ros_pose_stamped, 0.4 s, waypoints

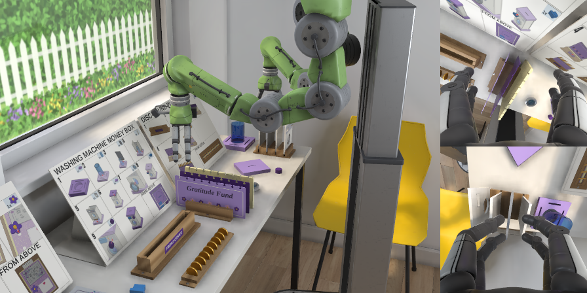R 233 -430 174, 1 -1 -100, 100 -9 1, 28, tips 18 -22 147, 18 22 147, -18 22 147, -18 -22 147. L 483 61 201, 0 0 -100, 18 -98 0, 126, tips 18 74 147, 18 -74 147, -18 -74 147, -18 74 147. Base. Camera 157 1512 812, 13 -92 -38, -99 -13 -1
right_pose: {position: {x: 0.2326, y: -0.4305, z: 0.1737}, orientation: {x: 0.737, y: 0.676, z: -0.001, w: 0.004}}
right_gripper: {position: 0.0276}
right_thumb: {thumb_x: 0.0182, thumb_y: -0.0217, thumb_z: 0.1466}
right_index: {index_x: 0.0184, index_y: 0.0219, index_z: 0.1468}
right_middle: {middle_x: -0.0184, middle_y: 0.0219, middle_z: 0.1467}
right_ring: {ring_x: -0.0184, ring_y: -0.0219, ring_z: 0.1467}
left_pose: {position: {x: 0.4834, y: 0.0610, z: 0.2012}, orientation: {x: 0.996, y: 0.089, z: -0.001, w: 0.001}}
left_gripper: {position: 0.1261}
left_thumb: {thumb_x: 0.0184, thumb_y: 0.0740, thumb_z: 0.1466}
left_index: {index_x: 0.0184, index_y: -0.0740, index_z: 0.1466}
left_middle: {middle_x: -0.0184, middle_y: -0.0741, middle_z: 0.1465}
left_ring: {ring_x: -0.0184, ring_y: 0.0741, ring_z: 0.1465}
base: {forward: 0.0000, left: 0.0000, turn_left: 0.000}

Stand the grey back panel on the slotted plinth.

right_pose: {position: {x: 0.2183, y: -0.4247, z: 0.1717}, orientation: {x: 0.795, y: 0.607, z: -0.001, w: 0.001}}
right_gripper: {position: 0.0280}
right_thumb: {thumb_x: 0.0183, thumb_y: -0.0218, thumb_z: 0.1466}
right_index: {index_x: 0.0184, index_y: 0.0223, index_z: 0.1469}
right_middle: {middle_x: -0.0184, middle_y: 0.0223, middle_z: 0.1467}
right_ring: {ring_x: -0.0184, ring_y: -0.0223, ring_z: 0.1468}
left_pose: {position: {x: 0.4835, y: 0.0611, z: 0.2013}, orientation: {x: 0.996, y: 0.089, z: -0.001, w: 0.000}}
base: {forward: -0.0001, left: 0.0001, turn_left: 0.000}
